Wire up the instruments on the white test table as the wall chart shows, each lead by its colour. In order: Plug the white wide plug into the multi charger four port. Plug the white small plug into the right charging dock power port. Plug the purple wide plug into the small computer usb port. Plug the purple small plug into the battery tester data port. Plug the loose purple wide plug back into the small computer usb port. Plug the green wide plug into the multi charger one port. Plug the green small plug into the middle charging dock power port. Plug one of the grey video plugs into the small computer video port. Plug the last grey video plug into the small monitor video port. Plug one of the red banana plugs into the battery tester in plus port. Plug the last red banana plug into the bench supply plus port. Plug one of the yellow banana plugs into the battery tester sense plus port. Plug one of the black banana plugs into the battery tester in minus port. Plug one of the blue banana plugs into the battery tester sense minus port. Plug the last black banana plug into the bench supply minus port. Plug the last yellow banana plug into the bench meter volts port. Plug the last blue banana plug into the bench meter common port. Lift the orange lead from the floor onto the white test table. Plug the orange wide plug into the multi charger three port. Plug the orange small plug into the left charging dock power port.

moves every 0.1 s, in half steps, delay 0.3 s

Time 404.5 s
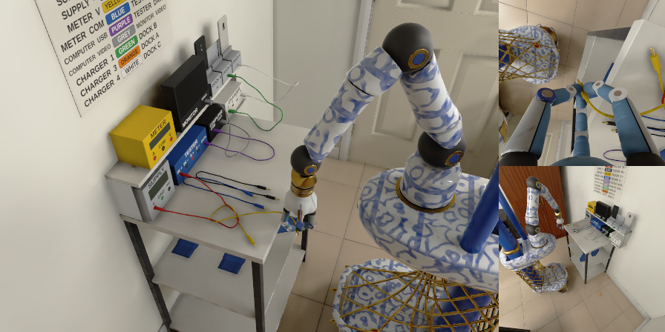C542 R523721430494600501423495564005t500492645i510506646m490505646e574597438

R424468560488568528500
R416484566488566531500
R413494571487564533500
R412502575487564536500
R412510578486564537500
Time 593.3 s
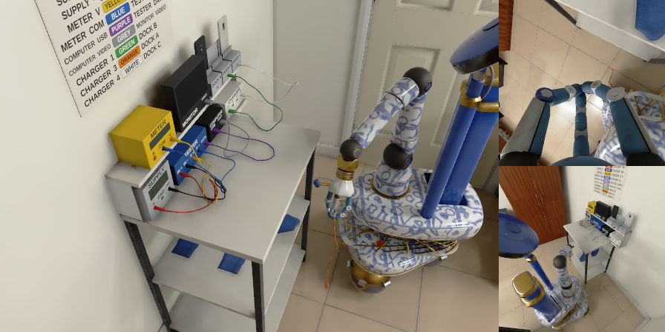C542 R563780486481591463541542581003t500492645i510503646m490504646e633685552

R500460500e501462502
R500454500e501458502
R500450500e504456502
R500450500e504456502
R500452500e501456502
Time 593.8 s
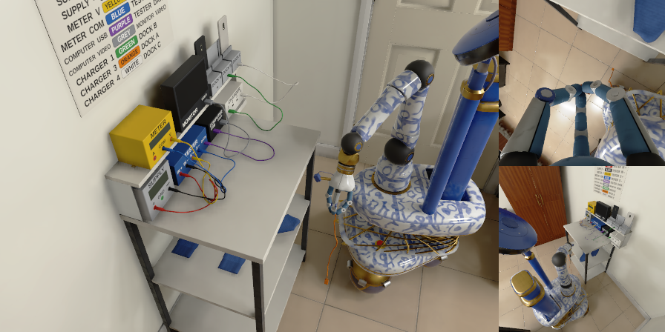C542 R563772486481591463541542581003t500492645i510503646m490504646e633678552

R500454500e501456502
R500456500e500458500
R500458500e500458500
R500456500e500458500
R500458500e500458500
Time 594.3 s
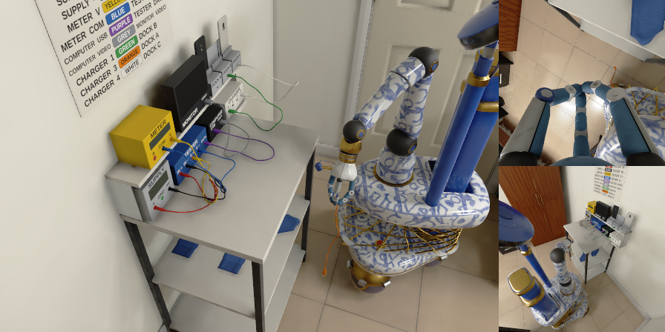C542 R563760486481591463541542581003t500492645i510503646m490504646e634666553

R500458500e500458500
R500460500e500458500
R500460500e500458500
R500458500e500458500
R500456500e500458500
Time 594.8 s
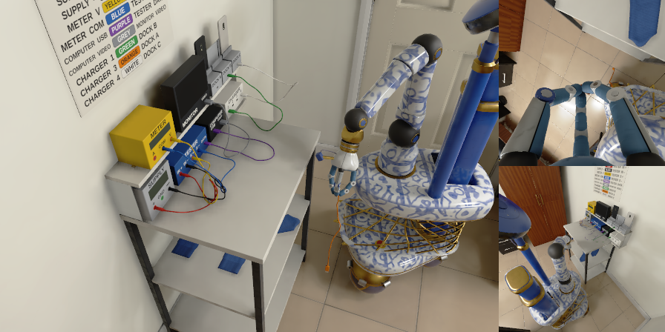C542 R563748486481591463541542581003t500492645i510503646m490504646e634655553

R500458500e500458500
R500458500e500458500
R500458500e500458500
R500458500e500458500
R500460500e500458500
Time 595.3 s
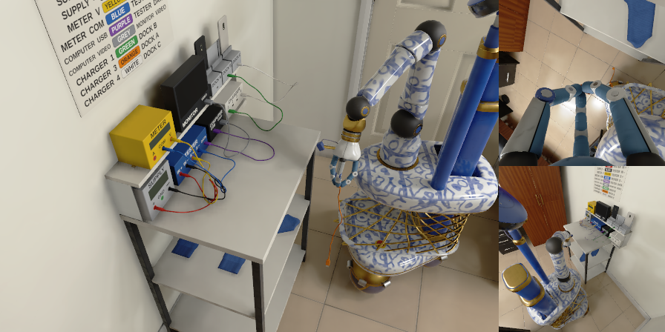C542 R563737486481591463541542581003t500492645i510503646m490504646e634644553

R500460500e500458500
R500456500e501458502
R500454500e501458502
R498456501e500458500
R498460501e500458500
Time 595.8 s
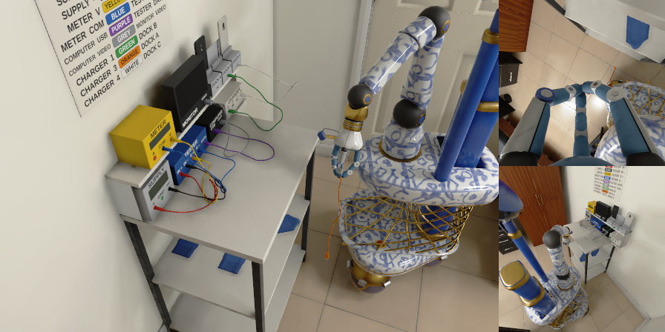C542 R563727486481591463541542581003t500492645i510503646m490504646e634633553

R500462500e500458500
R500458500e503458500
R500458500e503458500
R500460500e500458500
R500460500e500458500
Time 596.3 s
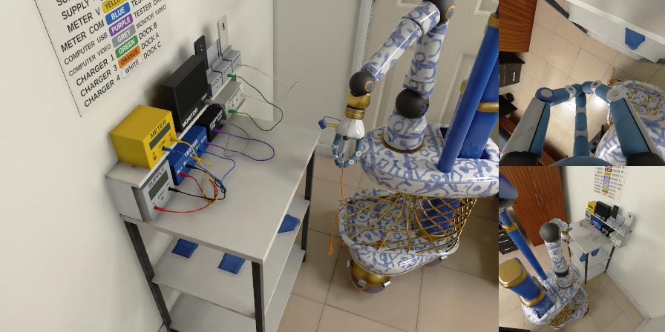C542 R563716486481591463541542581003t500492645i510503646m490504646e634622553

R500458500e501458502
R500456500e501458502
R500458500e500458500
R500458500e500458500
R500458500e501458502
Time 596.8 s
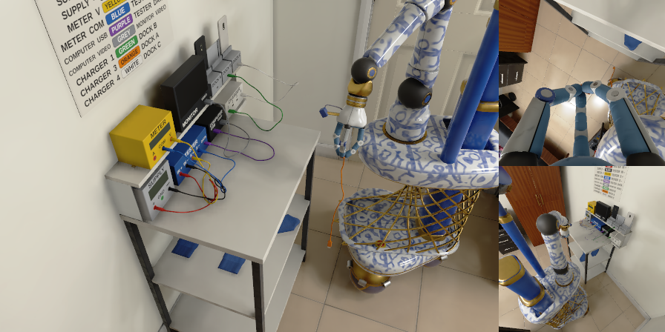C542 R563705486481591463541542581003t500492645i510503646m490504646e634611553

R500458500e501458502
R500458500e502458499
R501460502e500458500
R501460502e500458500
R500460500e500458500
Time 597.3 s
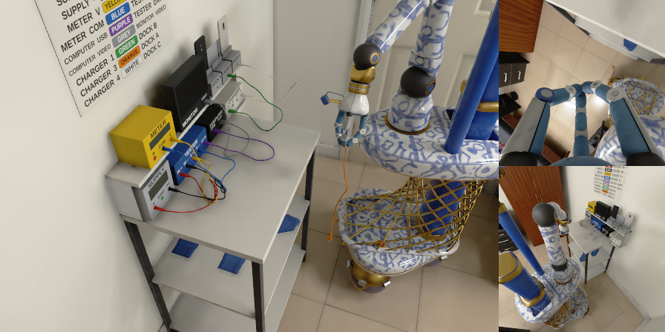C542 R563694486481591463541542581003t500492645i510503646m490504646e634600553

R500464500e498458497
R500472500e495460496
R498478501e496472498
R500486500e500484500
R500492500
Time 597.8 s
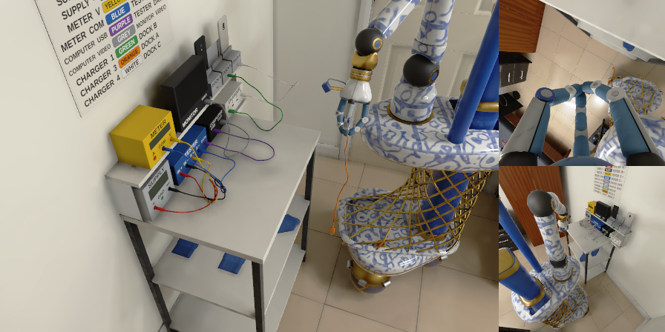C542 R563684486481591463541542581003t500492645i510503646m490504646e634589552

R500496500
hold
hold
hold
hold
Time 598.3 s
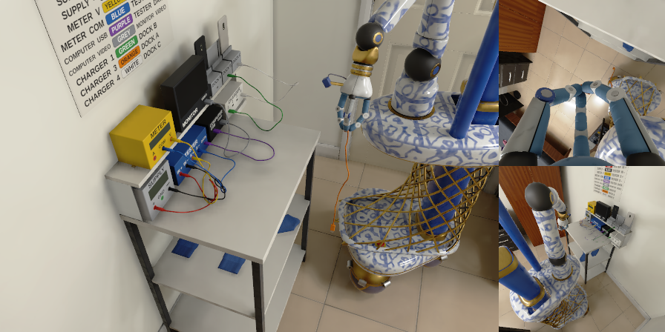C542 R563681486481591463541542581003t500492645i510503646m490504646e633585552

hold
hold
hold
hold
hold
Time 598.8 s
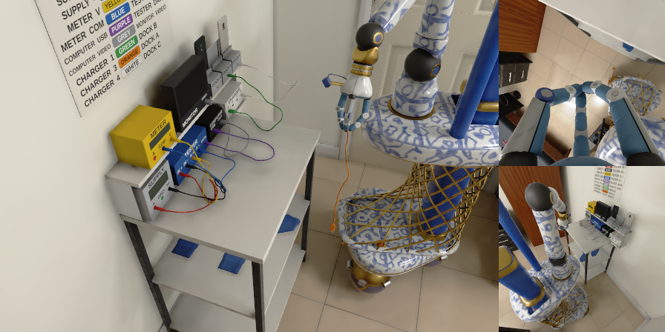C542 R563680486481591463541542581003t500492645i510503646m490504646e633585552

hold
hold
hold
hold
R500494500497500502500
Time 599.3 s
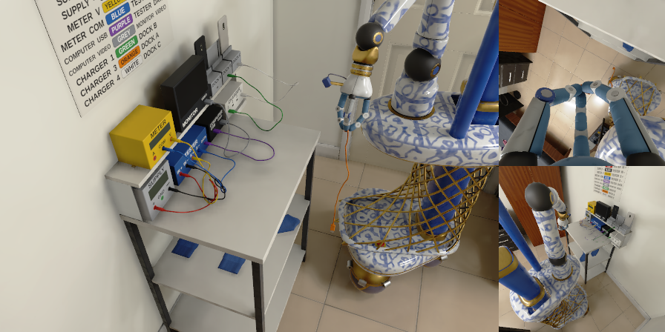C542 R563680486481591463541542581003t500492645i510503646m490504646e633585552

R497488500494502502500
R495476496491504504500
R491466494489506505500
R488454494484508509500
R484442492481508511500
R482430488476510515500
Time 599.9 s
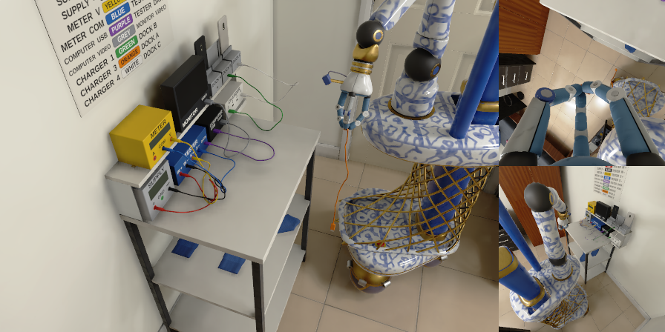C542 R563678486479589459541546579003t500492645i510503646m490504646e635585553

R480420485474512516500
R481410484471514518500
R481404484471514521500
R481400484472512522500
R482400485472510522500e525508532
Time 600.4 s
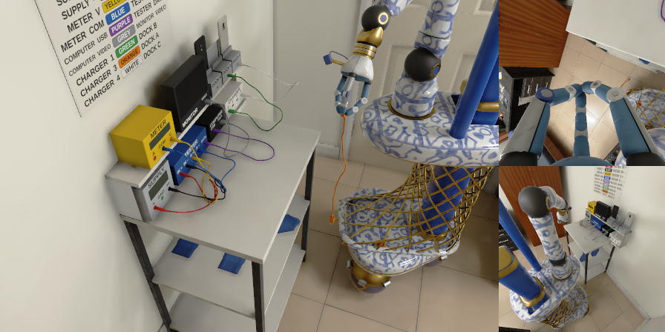C542 R558662482466578447542563565003t500492645i510503646m490504646e643586559

R488418489475508517500e517506527
R494458495e508504514
Re501502504
hold
hold
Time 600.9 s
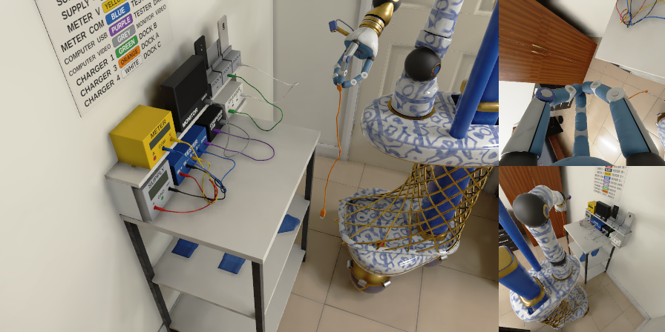C542 R553637478449555434534583543003t500492645i510503646m490504646e651588566

hold
R496472498493502507500
R493442497485506513500
R488418501481508518500
R483408504479510519500
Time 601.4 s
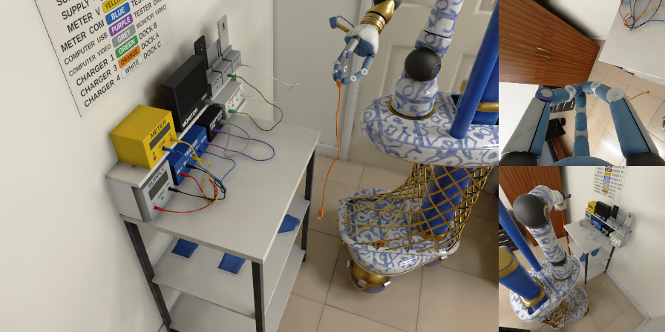C542 R553635478448554434534584542003t500492645i510503646m490504646e651588567

R477404516481512518500
R474404528482514515500
R470408538486514512500
R469414546490516510500
R469422556492516510500
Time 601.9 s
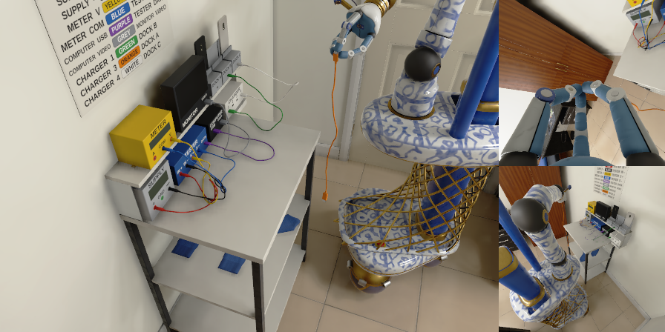C542 R549614479436535431523594526003t500492645i510503646m490504646e655590570

R466430566494516509500e509502496
R461452576496516505500e504502502
R460472585497516502500
R463488590498516501500
R467498589500514500500
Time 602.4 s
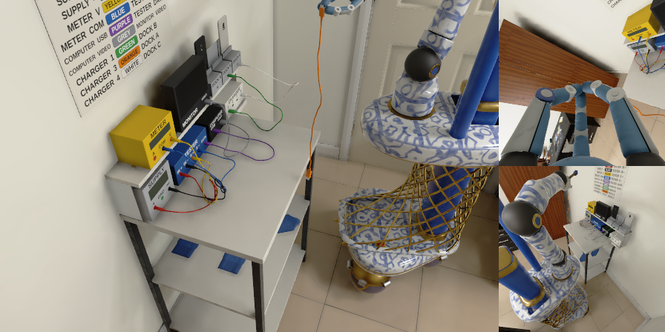C542 R541592492425523438517597515003t500492645i510503646m490504646e659590567

R470502582500512500500
R473502576500510500500
R477504568502508499500
R483506559503508498500
R484504550
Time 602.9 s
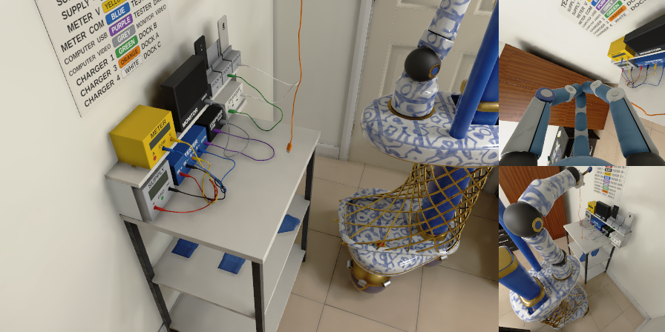C542 R531589515418521447518598511003t500492645i510503646m490504646e659591569

R486504542500504497500
R488504535500504497500
R492504527502504499500e496500505
R495502518e497500507
R495500511e497500502
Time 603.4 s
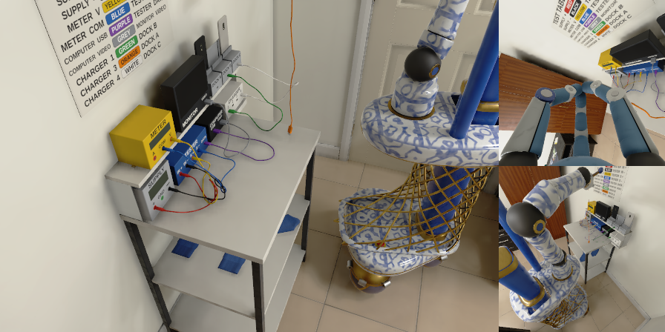C542 R526590530415523452520597511003t500492645i510503646m490504646e658591571

Re499500498
hold
R501498502
hold
hold
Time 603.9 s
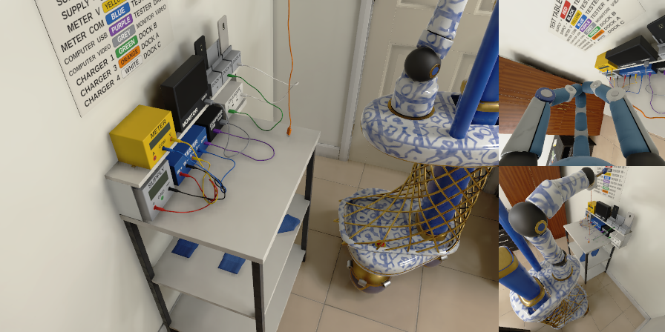C542 R524591534415524454521597512003t500492645i510503646m490504646e657591572

R500500500
hold
hold
hold
hold
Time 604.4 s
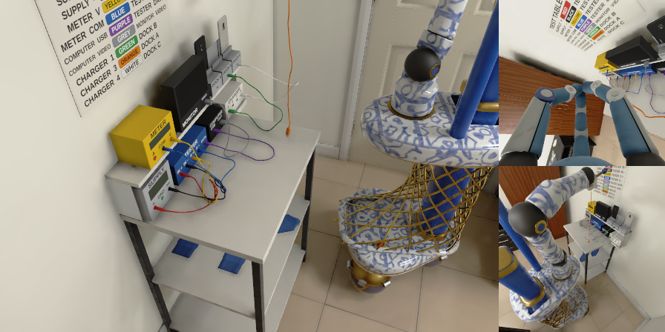C542 R524591534415524454521597512003t500492645i510503646m490504646e657591572

hold
hold
hold
hold
hold
hold
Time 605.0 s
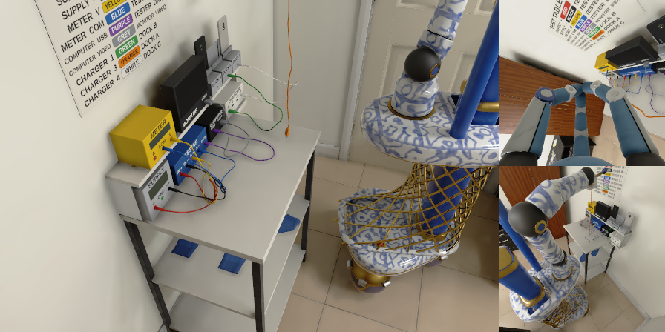C542 R524591534415524454521597512003t500492645i510503646m490504646e657591572

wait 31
R498500501500502497500
R494508499500506497500
R489520498502510496500
R477538499504514492500
R464554498506514488500
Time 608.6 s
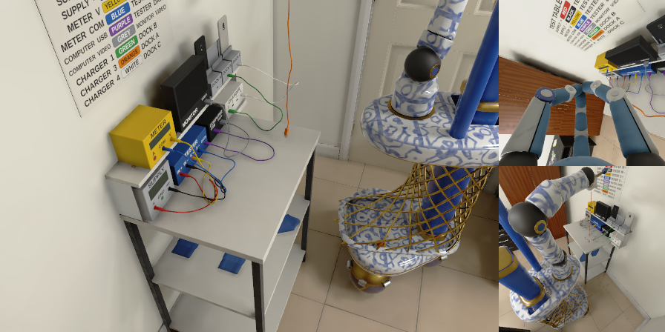C542 R524591534415525454522597512003t500492645i510503646m490504646e657591571

R448566495507508485500
R435572494507498483500
R428572492509490481500
R426570489509484481500
R427568483510480483500
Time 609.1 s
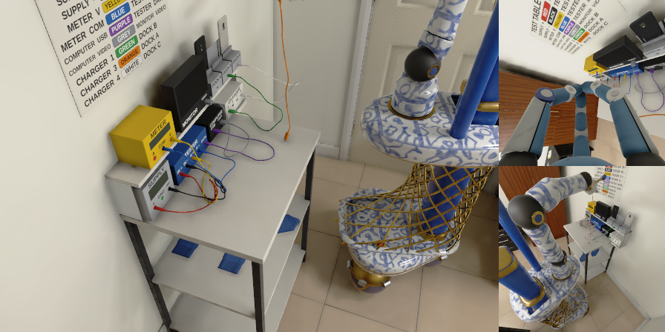C542 R516602534413533464531594513003t500492645i510503646m490504646e652588564

R429566476508478484500
R434566468508472487500
R438566461509466489500
R443566454509458489500
R450566447509452491500
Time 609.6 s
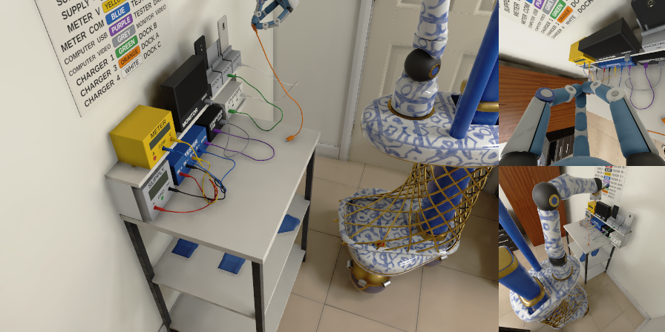C542 R498621530426550455543587526003t500492645i510503646m490504646e625586554

R459564446509448491500
R465562444510448493500
R471560442512448496500
R476558441513448501500
R484556445516450508500
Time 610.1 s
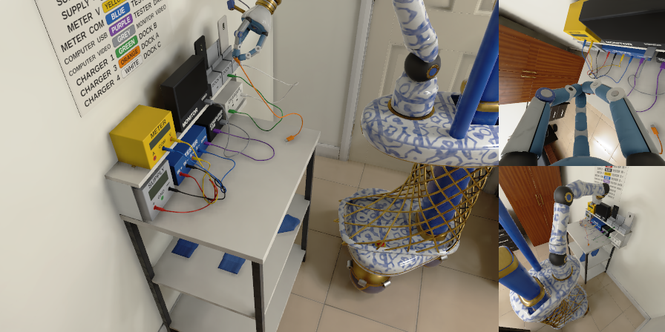C542 R485639516453561436536579550003t500492645i510503646m490504646e594596544

R490554451516452516500e447556481
R495548452516454523500
R498546452516456526500
R502548457513456525500
R507548458512454524500
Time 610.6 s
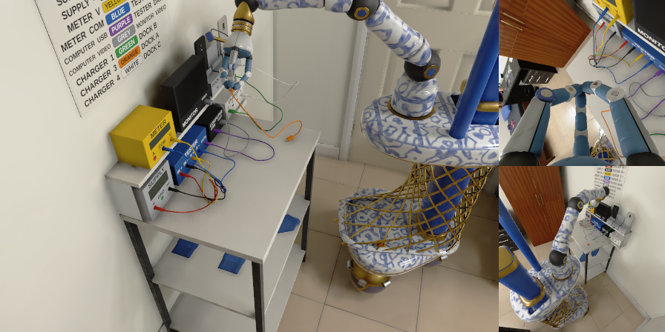C542 R480654502482570431505571571003t500492645i510503646m490504646e572614540

R513552456514452520500
R518552456516450516500
R524552458518450512500
R528552463519450509500
R535550466520450511500
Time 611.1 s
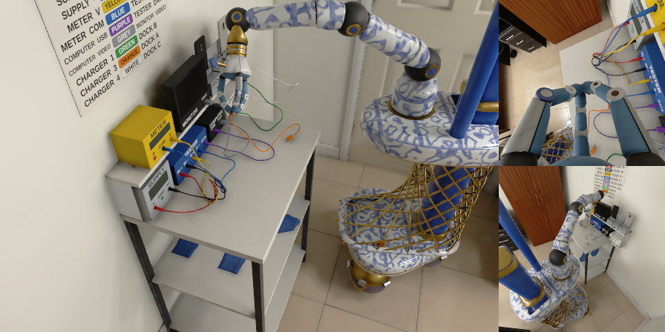C542 R482667490495576435460558571003t500492645i510503646m490504646e566623535

R540550470519452513500
R546550472519452516500
R552552476519452516500
R558558478520454518500
R568564482521456519500e560454443
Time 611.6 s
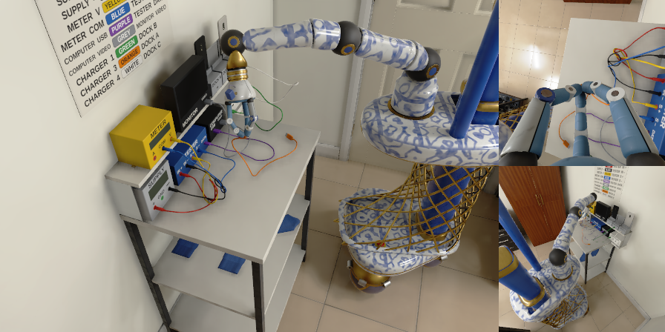C542 R490682481511586451425540553003t500492645i510503646m490504646e563633528

R573566485524458520500e566456441
R576566490528462519500
R577564495529470516500
R580562495528478515500
R581560497524486513500
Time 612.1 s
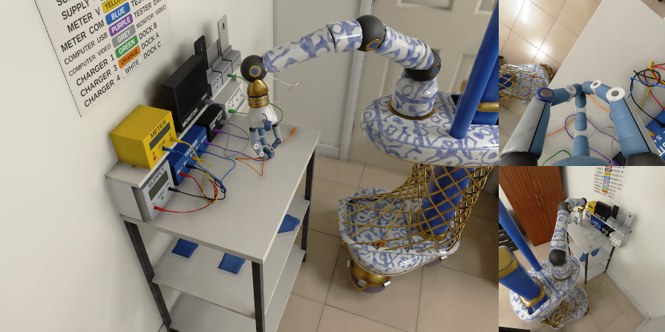C542 R506698476512595472404519523003t500492645i510503646m490504646e576623515

R584560497521490512500
R582560498516494508500
R579560498510498507500
R567558497508500511500
R551556496510500517500
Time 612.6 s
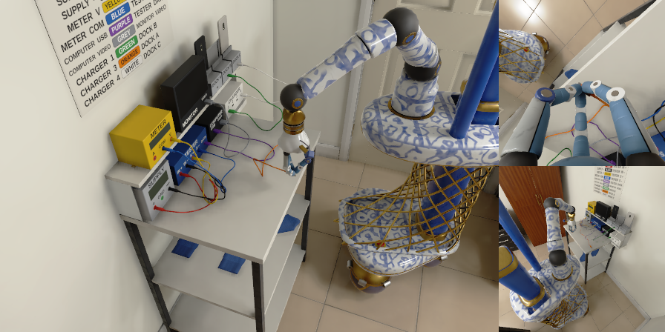C542 R527715476502600495400502506003t500492645i510503646m490504646e593615504

R531544495515500531500e567516450
R517530496518500543500e593526437
R509522496520500549500e609542428
R505518497519500548500
R500510497513500532500
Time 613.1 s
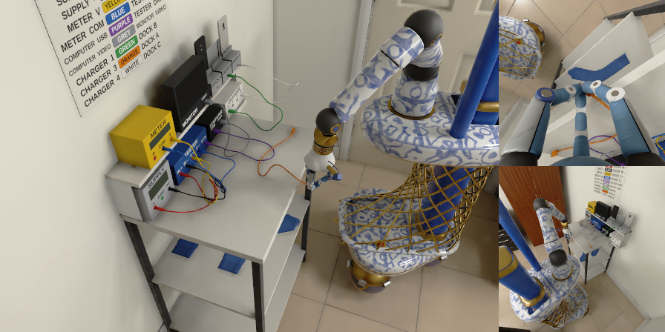C542 R541730476491600503401491505003t500492645i510503646m490504646e606615496

hold
R497500500501500504500
hold
hold
R501500502
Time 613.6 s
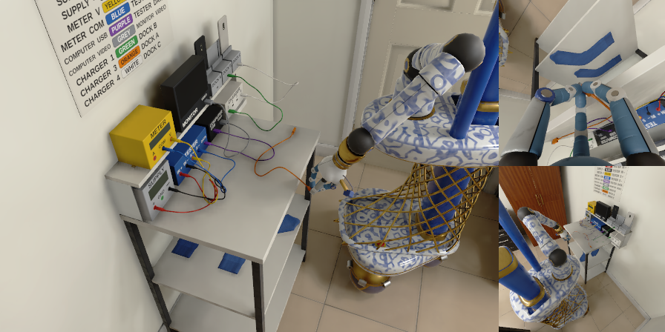C542 R542734475457589517410457501003t500492645i510503646m490504646e626624483

Re489490508
Re476480515
R500500500e469478519
Re468478520
R502500499e467480523
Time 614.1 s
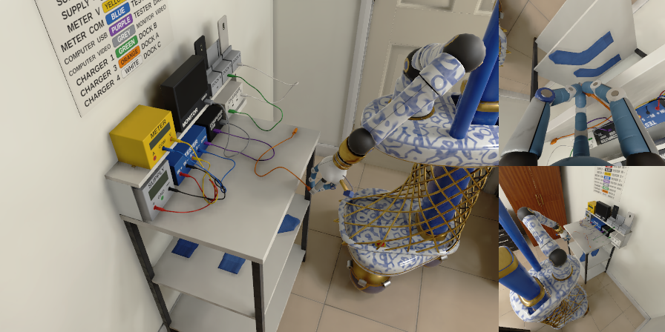C542 R542735475457589516410456501003t500492645i510503646m490504646e626624483

R502506499503500508500e497502500
R500516500511500526500
R502520499517500542500
R500518497518500543500
R497514500514498537500
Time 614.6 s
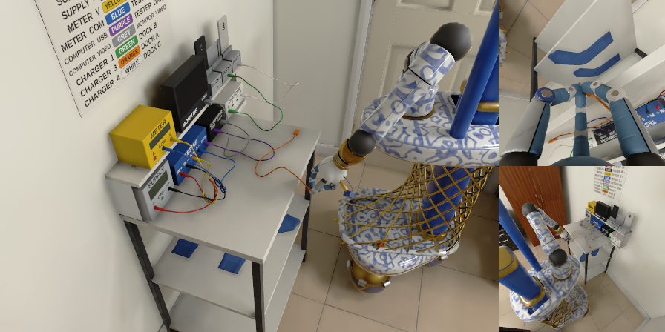C542 R542735475455587517411454501003t500492645i510503646m490504646e620620487

R496510501510498527500e563576475
R498504501507500517500e535546487
hold
hold
R500500500
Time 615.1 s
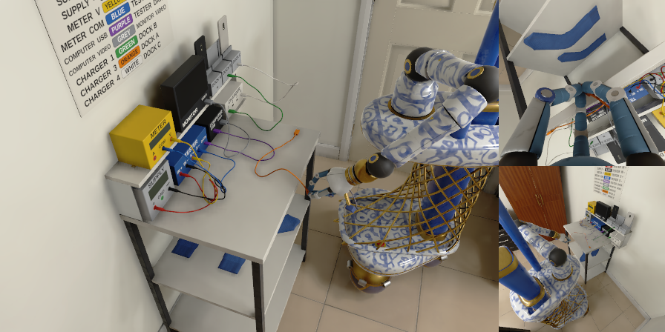C542 R541739476430566527430429493003t500492645i510503646m490504646e643643473

hold
hold
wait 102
R499494498496502498500
R499486496493508493500
R500476493486516488500
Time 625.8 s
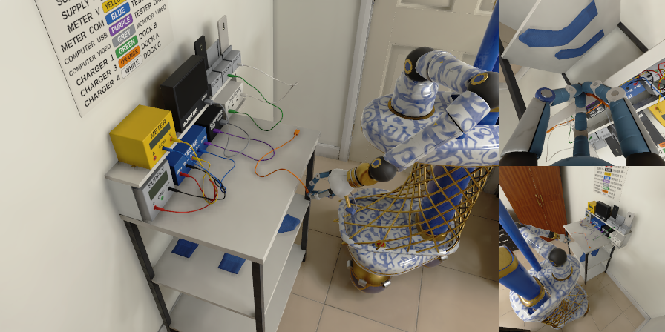C542 R541739476428564528432427492003t500492645i510503646m490504646e645646473

R496466488480522482500
R492460481475530478500
R485456476473534475500
R479456473472534474500
R473458472469534473500
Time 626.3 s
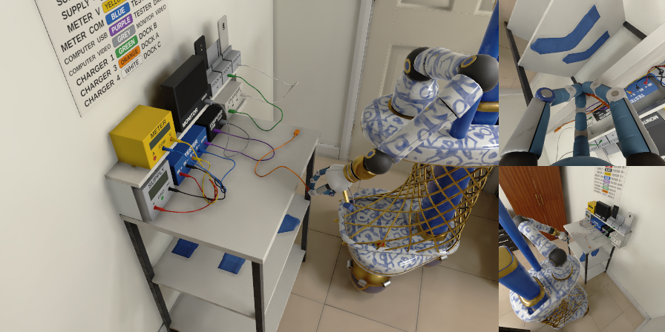C542 R541734474439574529425434509003t500492645i510503646m490504646e637635476

R468464471469536473500
R465468471469536473500
R459472473469534473500
R456478475469534473500
R451486479468534471500
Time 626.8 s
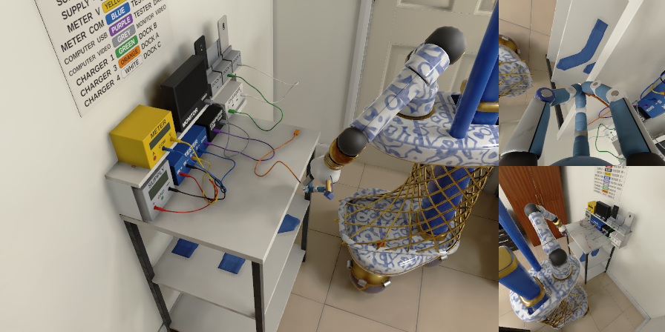C542 R535724466466592522422460548003t500492645i510503646m490504646e616621487

R447492481468536471500
R445498485469536473500
R446504489470534475500
R442514494474528477500
R438522499480522482500
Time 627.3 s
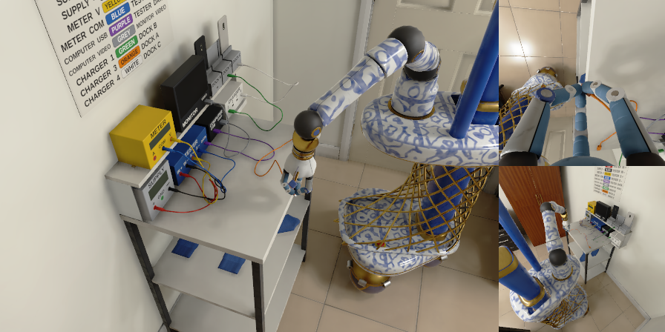C542 R524719459494600502437495577003t500492645i510503646m490504646e594623495

R448532502489512491500
R463534504493504497500
R478528503
R488520504
R497510502
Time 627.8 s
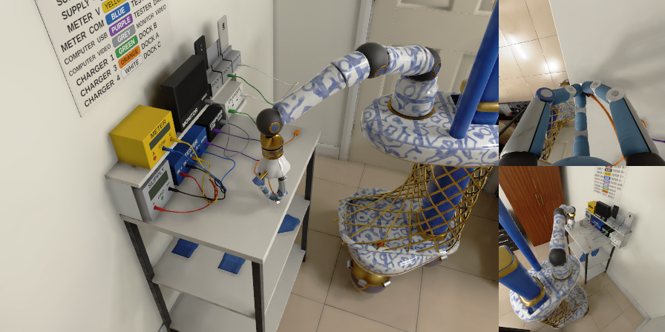C542 R511723458508599486453516587003t500492645i510503646m490504646e575637502

R498502501
hold
hold
hold
hold
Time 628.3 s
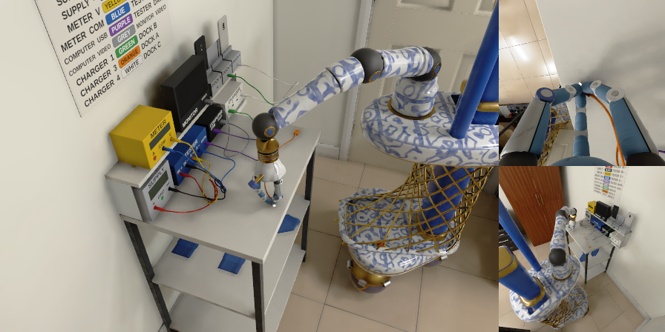C542 R508727458508598485453517587003t500492645i510503646m490504646e573641503

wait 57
Rt500499500i494500497m505499497
Rt500494501i500503499m500502499
Rt500488502i507507500m493506500
Rt500487502i510508501m491507501
Rm491506501
